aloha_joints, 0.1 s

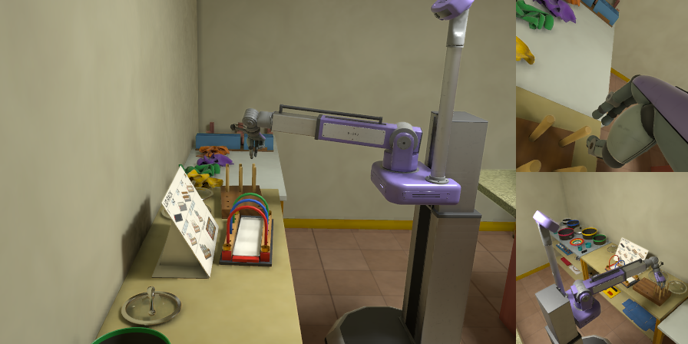R joints 15 94 173 -37 -93 88, 667 -276 1051, 0 0 -100, -27 -96 0, 23, tips 15 28 122, 24 66 123, 6 67 123, -8 31 78, -18 32 70. Torso joints 707. Base. Camera 726 1978 1659, -4 -96 -29, -100 3 2
[0.255, 1.639, 0.173, -0.649, -1.630, 1.544, 0.25, 0.015, 0.028, 0.122, 0.024, 0.066, 0.123, 0.006, 0.067, 0.123, -0.008, 0.031, 0.078, -0.018, 0.032, 0.070, 0.707, 0.000, 0.000, 0.000]

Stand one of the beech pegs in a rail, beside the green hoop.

[0.265, 1.610, 0.171, -0.648, -1.601, 1.553, 0.24, 0.015, 0.029, 0.122, 0.024, 0.067, 0.123, 0.006, 0.067, 0.123, -0.008, 0.031, 0.078, -0.018, 0.032, 0.070, 0.707, 0.000, 0.000, 0.000]
